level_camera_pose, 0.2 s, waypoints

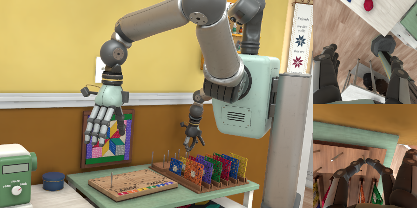R 229 540 2108, -7 98 20, 68 -10 73, 3, tips 0 -11 146, 23 98 133, 0 10 148, -23 102 129. L -117 252 1071, 0 100 0, 41 0 91, 126, tips 0 76 145, 23 -74 147, 0 -74 147, -23 -74 147. Base. Camera 635, 1 14 99, 100 -8 0
R557635777493598520568490573003t500500500i500500500m500500500r500500500 L471563518500600500541500591126t500500500i500500500m500500500r500500500 B500500500

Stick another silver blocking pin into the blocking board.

R557633777493598520568490573000t500508496i500497502m500487493r500494505
